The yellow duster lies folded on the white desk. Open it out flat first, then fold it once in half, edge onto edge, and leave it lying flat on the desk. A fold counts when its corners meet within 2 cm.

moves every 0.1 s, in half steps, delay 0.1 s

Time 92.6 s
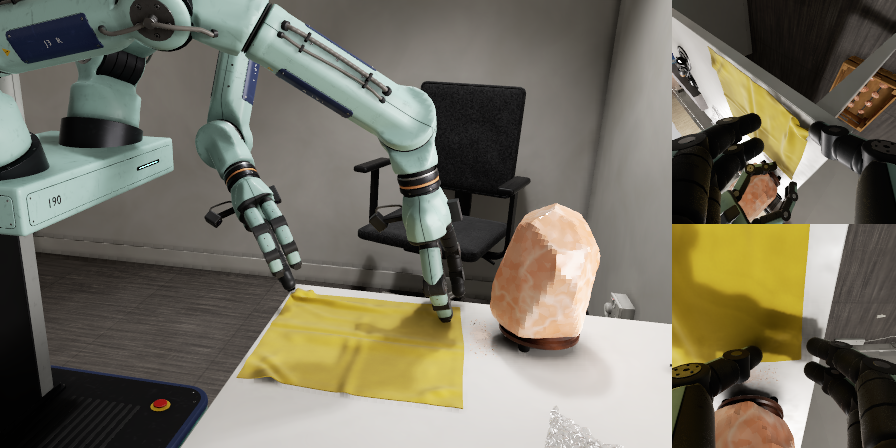C517 R547593464528596503525489596048t500464677i515534678m485535678e447489456 L482588478546563437498571570055t500543676i515465678m485465678e456463558

R519500527 L478500509490476506500t500496501
R521502527 L480502503488472507500t500493500
R521500525 L484504503488472507500t500493500
R519500527 L482502503490472504500
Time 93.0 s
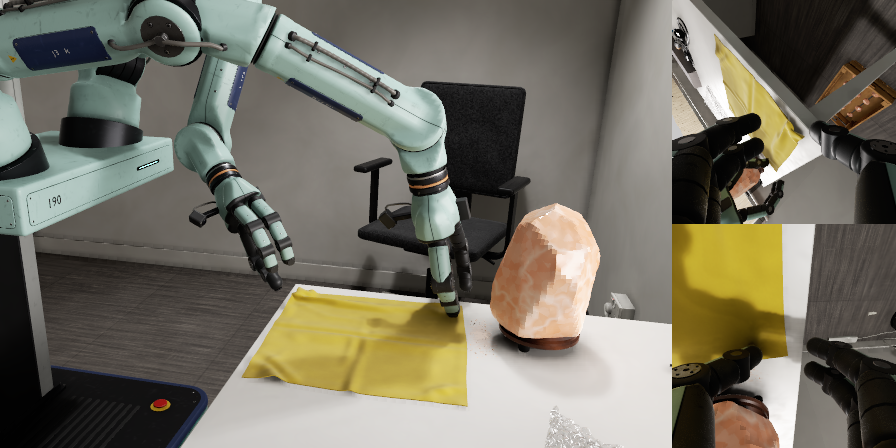C517 R552592470528596505526487596048t500464677i515534678m485535678e449494460 L478588479555560442481576562050t500538677i515465678m485465678e456466554

R519500527 L482504503490470504500
R517496525 L484502501490470504500
R509480518500504496500 L488504501490472506500
R496462508500510494500 L490504498488472505500e497520474
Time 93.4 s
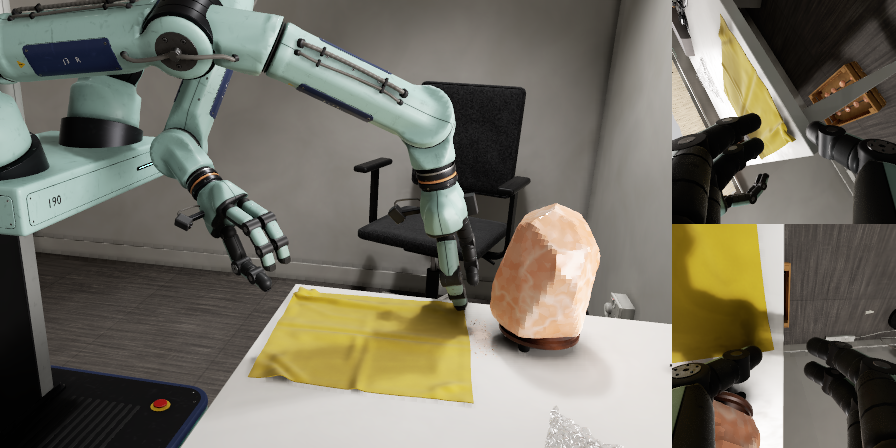C517 R555590475530595504528487595048t500464677i515534678m485535678e451495465 L475589480565559451464580548049t500536677i515465678m485465678e454469548

R486446497502514492500 L494506498490472504500e495524472
R477444489502516492500 L498508496490472504500
R461452474504518492500 L500506496490474502500
R446464463508520492500 L500504496492476502500
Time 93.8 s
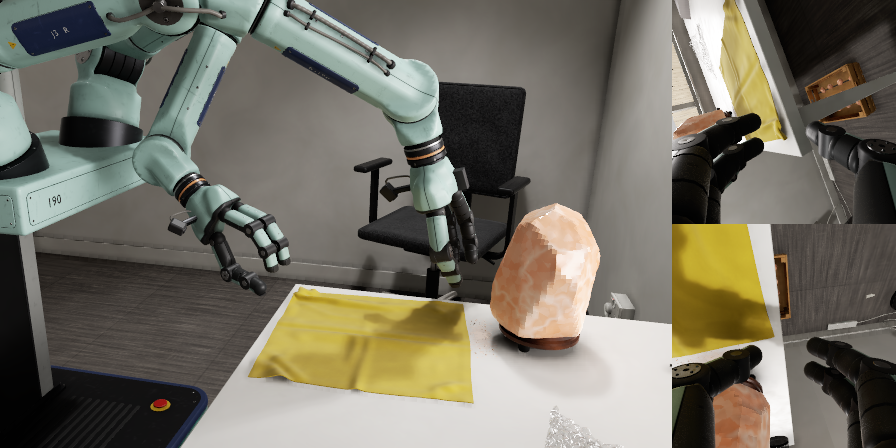C517 R550580473536593502537484592048t500464677i515534678m485535678e445478460 L475590480571558460454581535049t500536677i515465678m485465678e453473542

R435472449512524491500 L500506496492474502500
R429474443512526491500 L500506494490474502500
R423474438512526491500 L500504496494482502500
R421474438514526491500 L500502500498492502500
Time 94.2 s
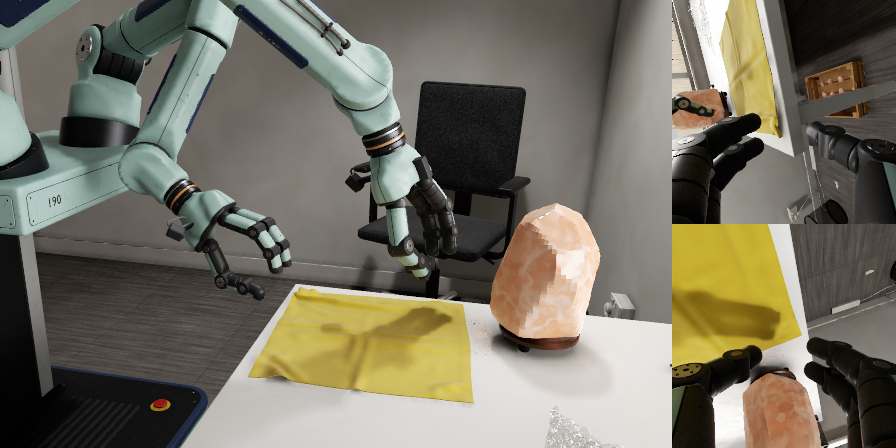C517 R533573459544590502554472580048t500464677i515534678m485535678e433460451 L475591479576557469447582522049t500536677i515465678m485465678e450475537

R421474436514528491500
R421474436513528489500
R419478440513528489500
R419484440513528489500
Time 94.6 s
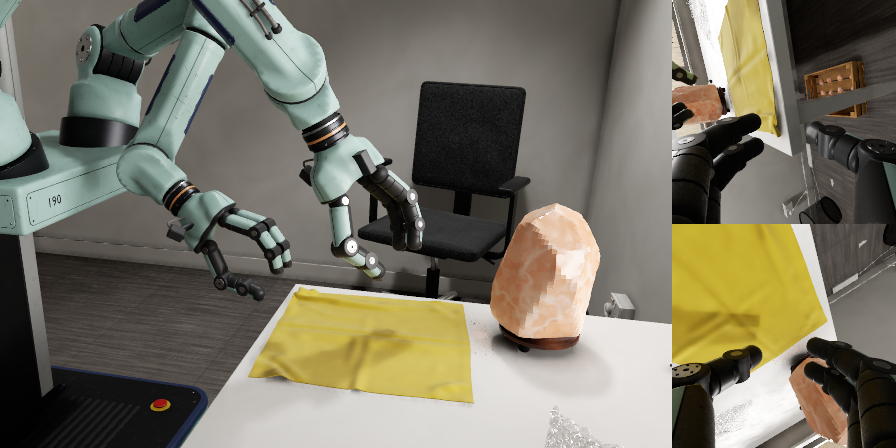C517 R518568447551586501565461565048t500464677i515534678m485535678e419446445 L475591479576558469447582522049t500536677i515465678m485465678e450475537

R417496444515528487500
R413510448519526485500
R410522452521526483500
R408526452521528481500
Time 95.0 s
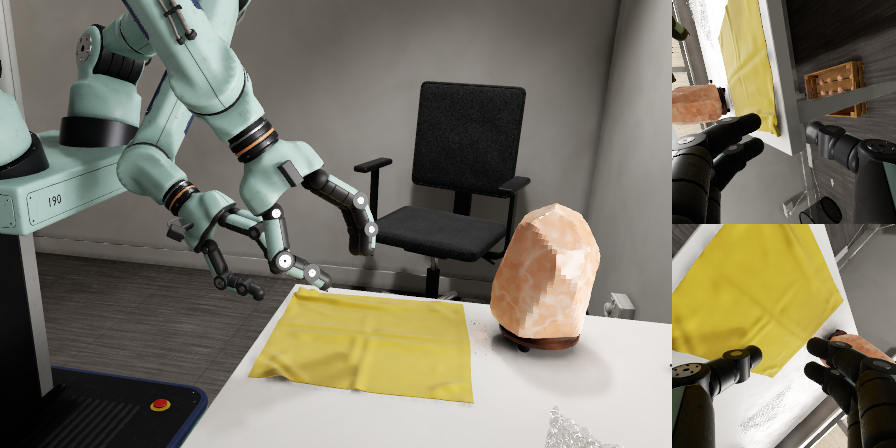C517 R497570434562578501571443542048t500464677i515534678m485535678e408440440 L475591479576558469447582522049t500536677i515465678m485465678e450475537

R410526454521528479500
R410528454523526479500
R412530456523526481500
R414530460521524481500
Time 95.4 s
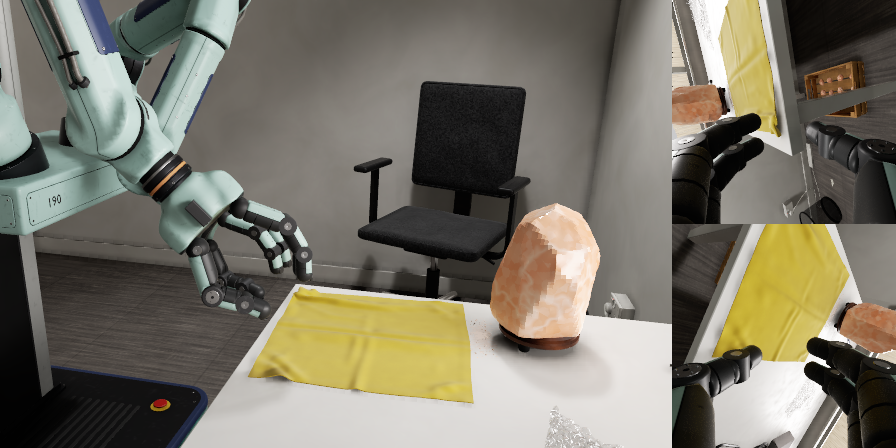C517 R480575425572569499568429520048t500464677i515534678m485535678e400443427 L475591479576558469447582522049t500536677i515465678m485465678e450475537

R426536470517520483500
R441548481515514485500
R453558490513510485500
R458560496511510485500
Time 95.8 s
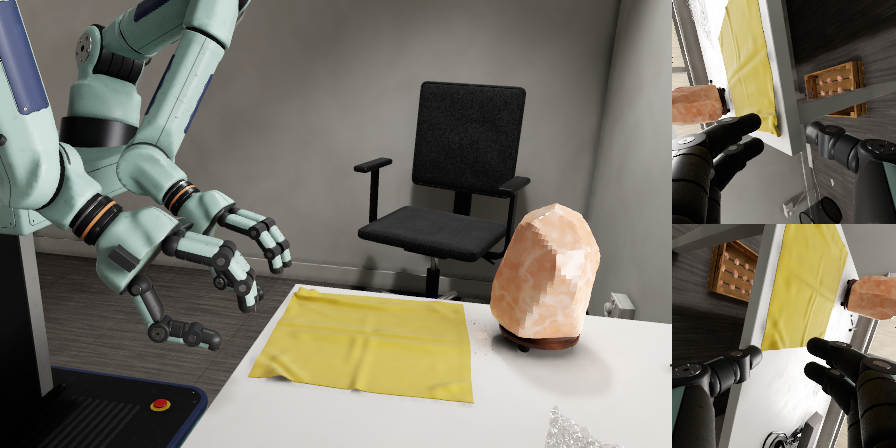C517 R466586420580560498560420501048t500464677i515534678m485535678e397455414 L475591479576558469447582522049t500536677i515465678m485465678e450475537

R470544497508506490500
R486520499
R498504500500500500500
hold
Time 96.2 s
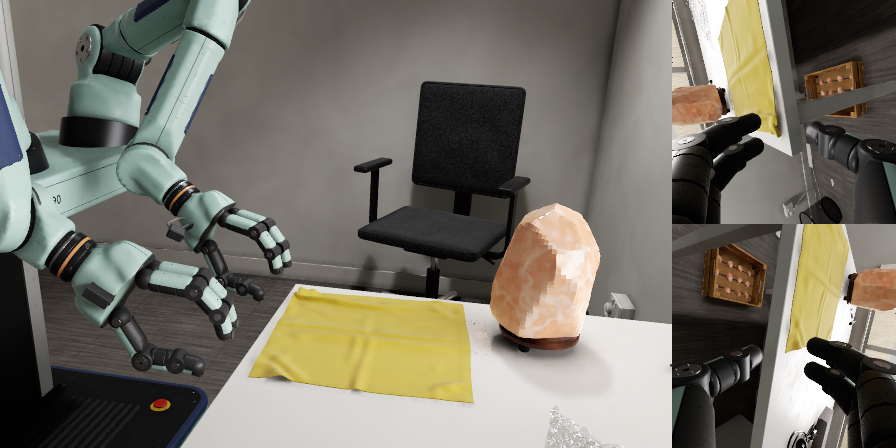C517 R463590420582557497557418498048t500464677i515534678m485535678e397463408 L475591479576558469447582522049t500536677i515465678m485465678e450475537

hold
R506506502500502500500t500496500i500504500m500504500 L504504498500496500500t500503500i500496500m500496500
R514516503500506500500t500493500i500507500m500507500 L512512497500492500500t500507500i500493500m500493500
R522522503500508500500t500490500i500511500m500510500 L518516495500492500500t500510500i500490500m500490500e504522494
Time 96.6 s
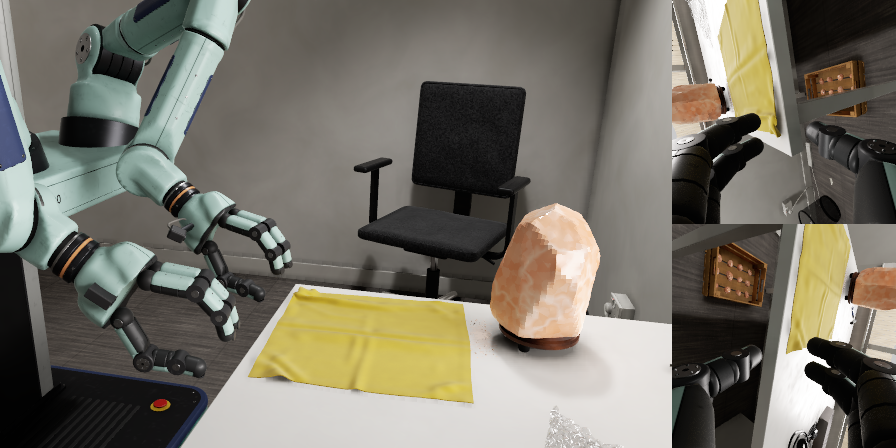C517 R465593420582557495557418496057t500460677i515539678m485539678e398465408 L476593478577558472446582520057t500540677i515461678m485461678e450476536

R524522503500510500500t500489500i500512500m500511500 L520518495500492500500t500512500i500489500m500489500
R524520505500510500500t500490500i500510500m500510500 L518518495500490500500t500510500i500490500m500490500
R522518505498510500500 L516518493500490500500
R522518503498510500500 L516520493500492500500
